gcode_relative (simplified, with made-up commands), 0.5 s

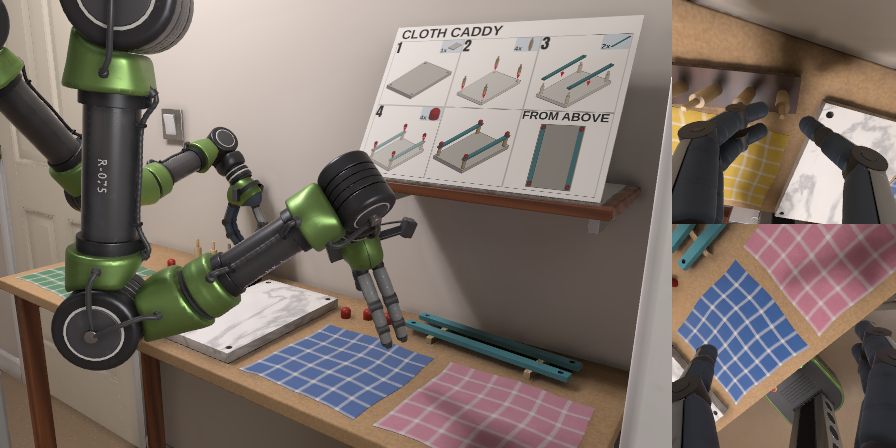R 360 -371 172, 34 -6 -94, -61 -77 -17, 126, tips 0 -75 146, 12 74 147, -12 74 147. L 663 191 116, 0 0 -100, 17 -99 0, 29, tips 0 24 146, 12 -23 146, -12 -23 146. Base. Camera -332 -792 501, 79 56 -24, 58 -81 1

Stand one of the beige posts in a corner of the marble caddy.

T2 G91 G1 X0.3 Y0.2 Z-34.3 A0.0 B0.3 C0.0 S30.0
